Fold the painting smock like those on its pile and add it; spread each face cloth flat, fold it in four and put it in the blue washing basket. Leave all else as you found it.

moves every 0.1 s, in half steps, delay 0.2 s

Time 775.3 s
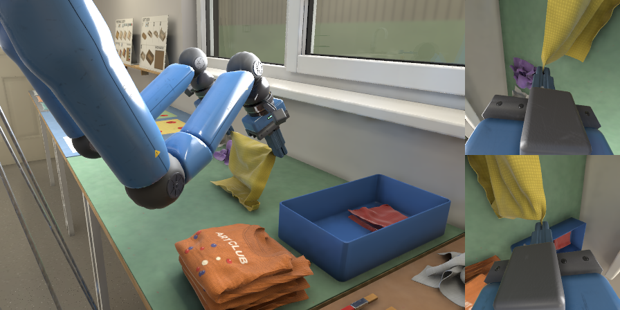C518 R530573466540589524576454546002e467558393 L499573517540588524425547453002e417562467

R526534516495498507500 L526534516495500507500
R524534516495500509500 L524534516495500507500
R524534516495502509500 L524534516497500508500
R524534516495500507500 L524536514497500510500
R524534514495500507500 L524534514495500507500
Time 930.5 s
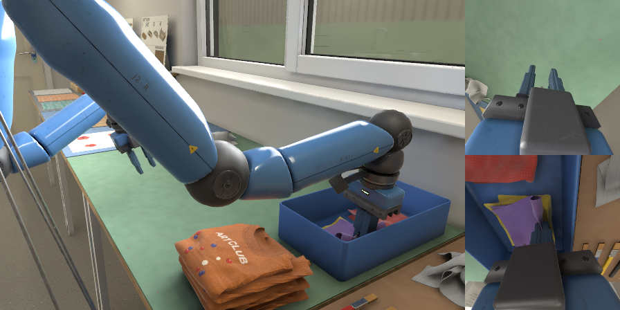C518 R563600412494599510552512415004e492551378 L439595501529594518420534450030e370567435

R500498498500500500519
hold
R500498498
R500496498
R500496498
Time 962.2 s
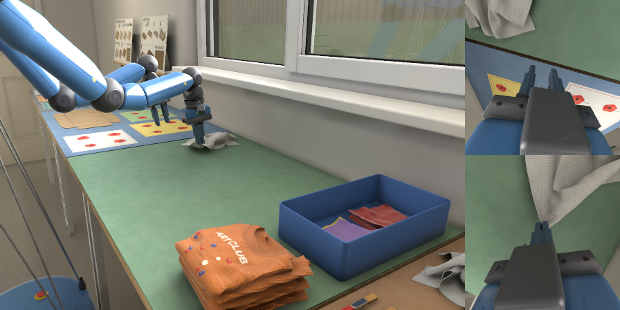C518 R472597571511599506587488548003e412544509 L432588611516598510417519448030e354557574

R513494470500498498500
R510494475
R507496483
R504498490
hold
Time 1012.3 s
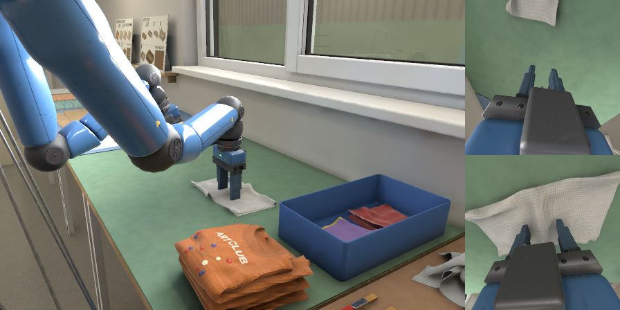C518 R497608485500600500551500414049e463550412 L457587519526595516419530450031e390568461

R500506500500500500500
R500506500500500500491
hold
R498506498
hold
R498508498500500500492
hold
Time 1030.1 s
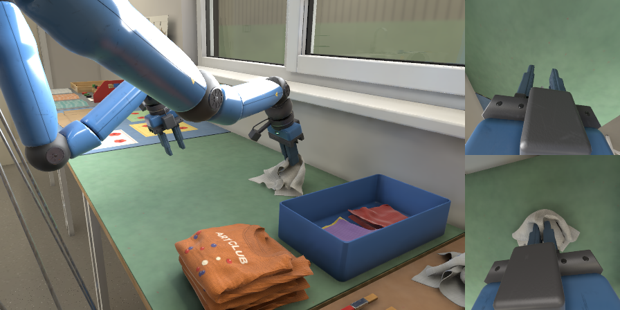C518 R545592505530592526554507416010e482529424 L458587519526595516419531450034e390568461

R509504506 L502500500
R504502501502500500510 L502500500
R500500500502500500504 L504500501
R498498500500500500503 L504498501
L504498501
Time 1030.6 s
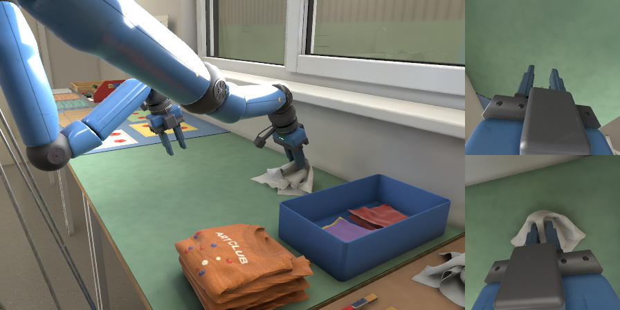C518 R549595508534589531554508416020e484526425 L458587519526595516419531450034e391568462

R500498500500500500511 L504500501
L504500501498500502500
R500496500500500500504 L504500499
R498490498 L504500499
R496484497498498500500 L504500501
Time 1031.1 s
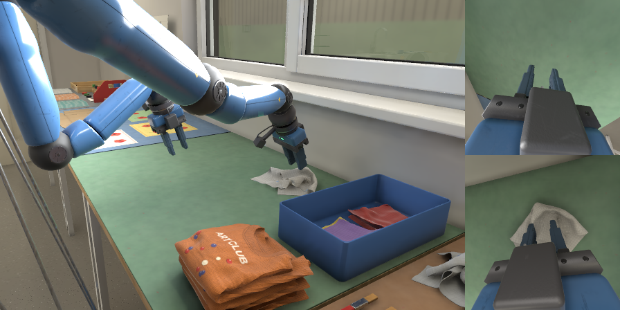C518 R549594508534589531554508416031e484527425 L460587519526595516419530450034e392568463

R495474495496496499500 L504498501
R495466495496496499500 L504498499
R493464493496494501503 L504500499
R491464491494492501500 L506500501
R492470489492492501500 L506498501
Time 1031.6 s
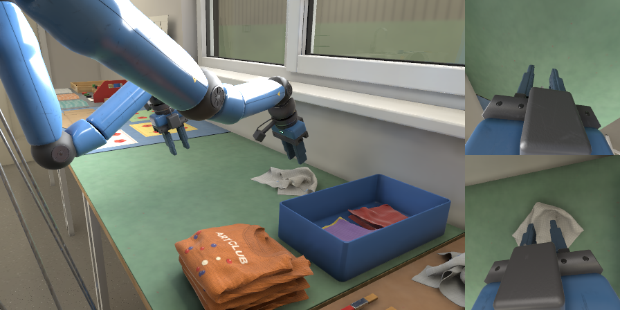C518 R548589507534589529556506417032e483529424 L461587519526595515419530450034e393568463

R492480489492492501500 L506498499
R490488484492488501500 L508500499
R491494478492484499500 L511502498500498502500
R493498470490482498500 L515502496
R494496465488478498500 L519502495498500502500
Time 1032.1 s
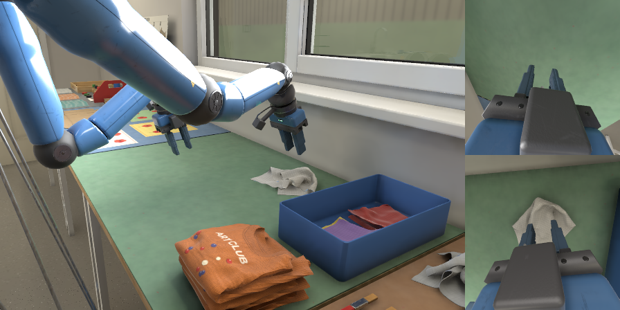C518 R545582504530592526563501423035e482532423 L463587519526595515419530450034e394568464

R495496459486474498500 L523504494
R495498455484470497500 L528506492497500504500
R494498452484468497500 L530506493
R494498452484468497500 L534506491497500504500
R494498452486468498500 L534508489497500504500
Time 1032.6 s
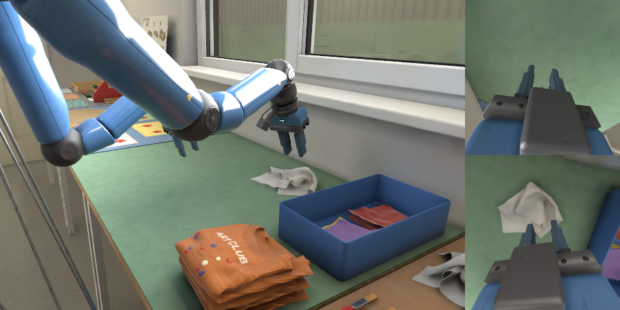C518 R544581493527594522579491440035e480538417 L469589518523596514418527449034e398567466

R493500454486468498500 L536508488497500504500
R490500460486470498500 L538510488497500504500
R489500466488472498500 L540508488497500504500
R489502468490472498500 L540508488497500506500
R487502469490472498500 L540508488497500506500
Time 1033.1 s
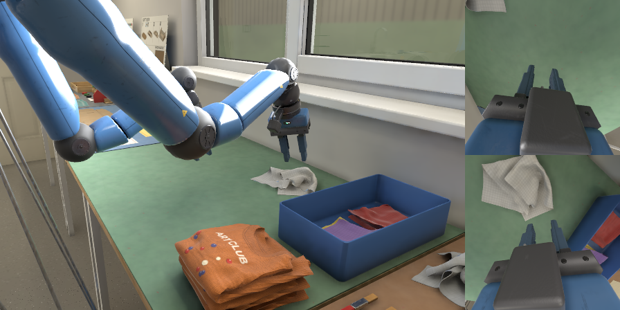C518 R541581481523596517593483469035e479544411 L479591515519597511417522448034e405565469

R484504471490470498500 L540510488497500504500
R484506473490468496500 L538510488497500504500
R482510473490468496500 L536508488497500504500
R482510473490468498500 L536506490497500504500
R482512473490468498500 L534508491497502504500
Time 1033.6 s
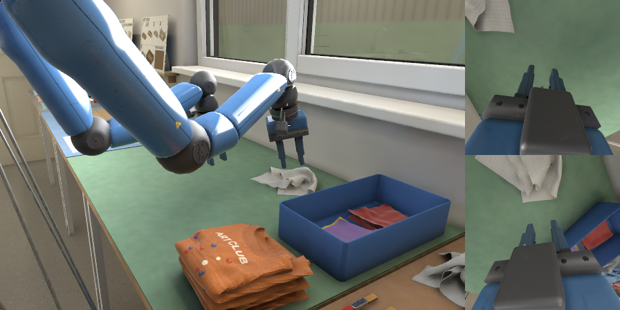C518 R538582472521597514598479498035e476549406 L490594512514599509416517448034e415561471

R484512473490470498500 L532508491497500504500
R484510475492472499500 L528506490
R485510479494474499500 L524504492500500502500
R486510484494478499500 L519504493
R490508486494482499500 L517504495498500502500
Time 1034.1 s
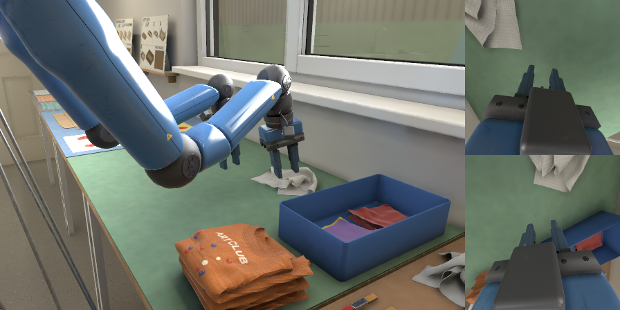C518 R533585465519597512593478529035e472554401 L499596509511599507416513447034e422558473

R494506489496488499500 L512502498
R497502493498492500500 L506502499
R496500497 L502500498
hold
hold
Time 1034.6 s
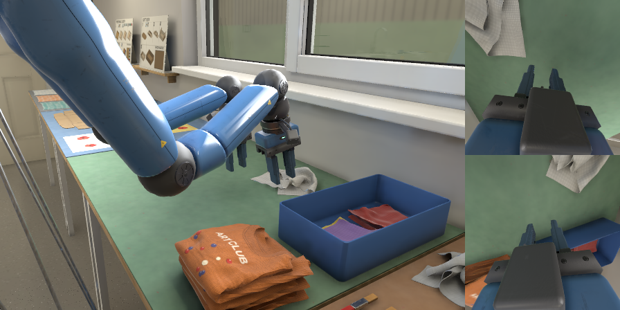C518 R531587462518598511587479544035e470556398 L503597508510599505416511447034e426555473

hold
L510504504500498502500
L521506507500496502500
L535510512497494504500
L542516515497494506500
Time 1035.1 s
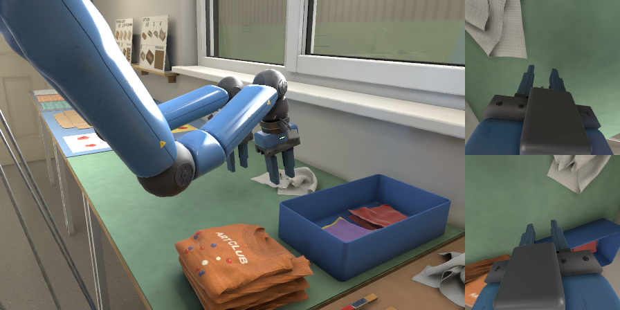C518 R530587462518598511587479544035e470556398 L505598509509599505416510447034e427555473

L540516515497494504500
L532516513497494504500
L523514510
L515512506500500502500
L508512503498500502500
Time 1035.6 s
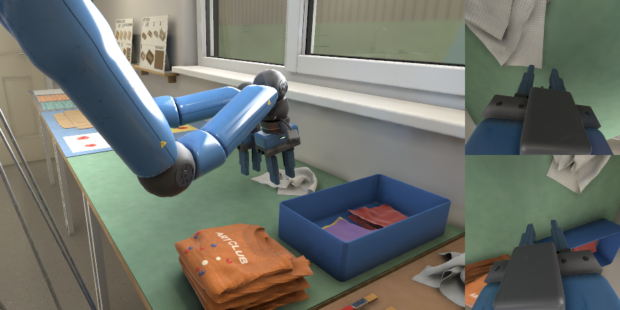C518 R531587462518598511587479544035e470556398 L515602512504600503419505442034e438546478

L504512501498500502500
L502512500
L502512500
L500510500
hold
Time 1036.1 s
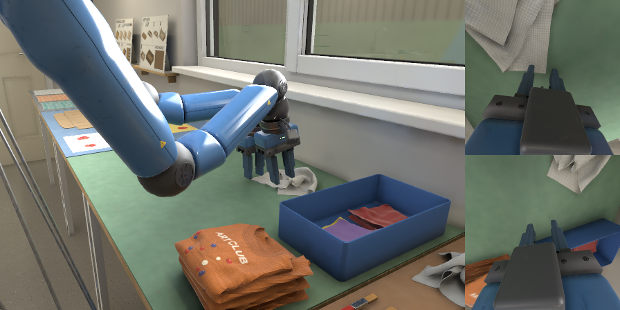C518 R530587462518598511587479544035e470556398 L517606513503600502419503442034e442542480

L498502500
hold
L500500500
hold
hold
L500502500
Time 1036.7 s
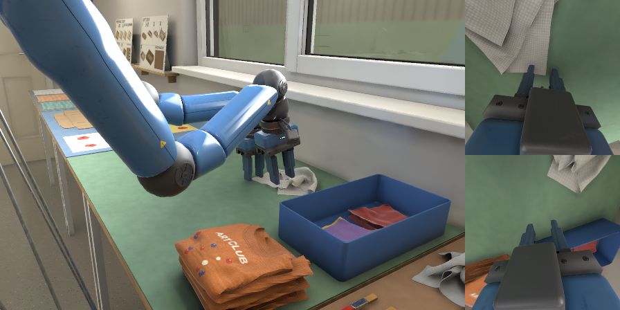C518 R530587462518598511587479544035e470556398 L517607513503600502419503442034e442542480

L500506500
L500506500
L500504500500500500494
hold
L498502500
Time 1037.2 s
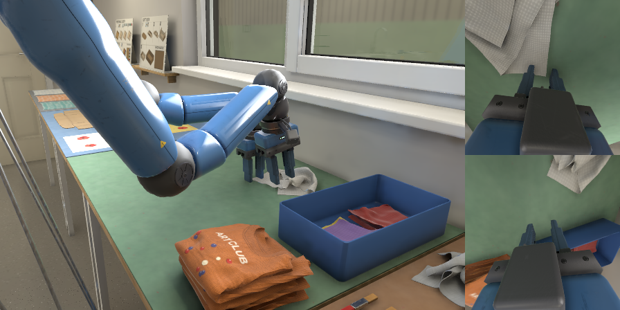C518 R530587462518598511587479544035e470556398 L517608513503600502419503442034e442541480

L498504500
L498504500500500502493
hold
L498506500500500500497
hold
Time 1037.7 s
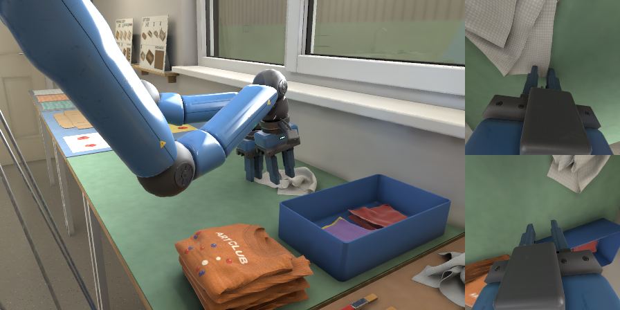C518 R530587462518598511587479544035e470556398 L517608513503600502419503442021e442541480

L498506498500500502495
hold
R502500500 L498508500500500502494
hold
hold
